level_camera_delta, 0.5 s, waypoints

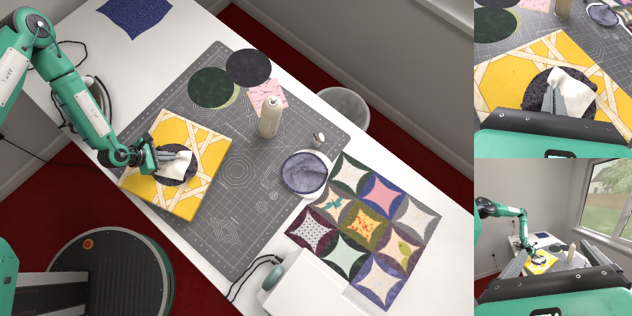R -21 590 -166, -20 7 98, 94 -27 21, 110. L -237 1070 356, 65 73 22, 33 -1 -94, 2. Camera 1863, -1 95 31, 100 1 0

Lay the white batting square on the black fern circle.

R500500502500500500500 L495504511500500501526
